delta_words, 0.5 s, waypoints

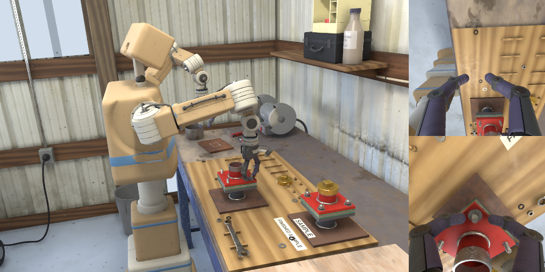R 145 616 1286, -1 100 0, -55 -1 -83, 35, tips 0 -26 130, 0 25 131. L -33 499 1663, 0 100 0, 98 0 21, 27, tips 0 22 146, 0 -21 147. Base. Camera 740, -2 32 95, 100 7 0

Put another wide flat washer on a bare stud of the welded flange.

R right 19 up 10 near 90 cw 13t500499501i500500500 L near 1 close 1t500500499i500499500 B500500500
